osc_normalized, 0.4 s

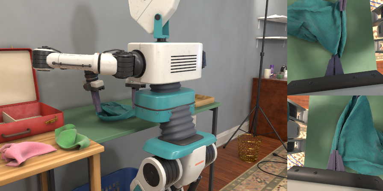R 340 -65 55, -6 6 -100, 100 3 -6, 2. L 389 153 69, 0 -18 -98, -100 -6 1, 2. Base. Camera -757 835 421, 74 -65 -20, -66 -75 0

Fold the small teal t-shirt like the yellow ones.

[-0.110, -0.100, 0.079, -0.010, -0.063, -0.001, 1.00, 0.000, 0.000, 0.000, 0.000, 0.000, 0.000, 0.98, 0.000, 0.000, 0.000]
